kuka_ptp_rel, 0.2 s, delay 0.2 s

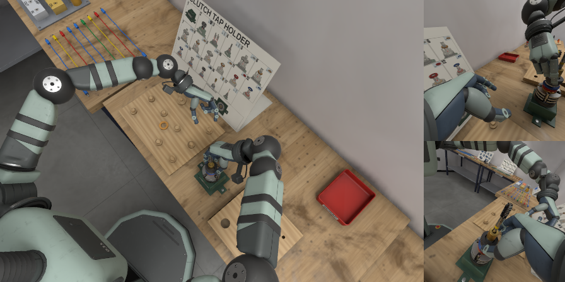R joints 127 27 37 82 3 -70 -67, 473 -107 139, -46 5 -89, 10 100 0, 17, tips 13 19 104, 12 60 105, 5 38 53, -8 36 47. L joints 110 21 50 64 -3 -51 -24, 583 8 137, -48 -52 -71, -73 68 0, 32, tips 13 -9 105, 13 -70 105, 5 -37 62, -9 -34 56. Torso joints 639. Base. Camera 325 -253 847, 28 26 -93, 63 -77 -3

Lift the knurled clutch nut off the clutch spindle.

R: PTP_REL {A1 0.22, A2 0.02, A3 0.10, A4 0.01, A5 0.05, A6 -0.16, A7 0.18}
R: GRIP(1.5)
L: GRIP(32.4)
